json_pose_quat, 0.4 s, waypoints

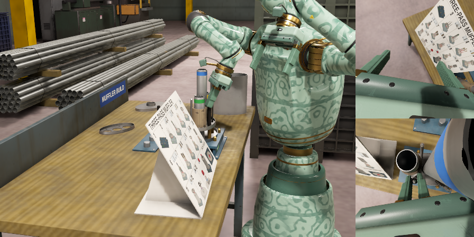R 444 42 189, 40 -7 -91, -18 -98 0, 13. L 442 449 388, 50 16 -85, 30 -95 0, 110. Base. Camera 1129 1540 602, -33 -90 -28, -94 35 -1
{"right": {"position": [0.444, 0.042, 0.189], "rotation": [0.019, 0.974, -0.088, 0.207], "gripper": 0.013}, "left": {"position": [0.442, 0.449, 0.388], "rotation": [0.042, -0.951, -0.147, -0.268], "gripper": 0.110}, "base": [0.000, 0.000, 0.000]}

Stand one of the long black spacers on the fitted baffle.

{"right": {"position": [0.444, 0.041, 0.188], "rotation": [0.018, 0.975, -0.089, 0.205], "gripper": 0.023}}
